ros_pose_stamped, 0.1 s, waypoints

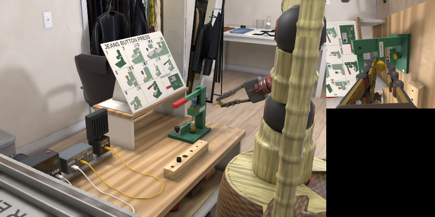R 380 -379 184, 87 2 -48, -48 0 -87, 19. Base. Camera -166 879 668, 52 -77 -36, -83 -56 0
pose: {position: {x: 0.3798, y: -0.3788, z: 0.1840}, orientation: {x: -0.613, y: 0.606, z: -0.353, w: 0.365}}
gripper: {position: 0.0193}
base: {forward: 0.0000, left: 0.0000, turn_left: 0.000}

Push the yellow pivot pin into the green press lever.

pose: {position: {x: 0.3865, y: -0.4008, z: 0.1907}, orientation: {x: -0.566, y: 0.562, z: -0.423, w: 0.431}}
gripper: {position: 0.0116}
base: {forward: -0.0001, left: 0.0006, turn_left: 0.000}
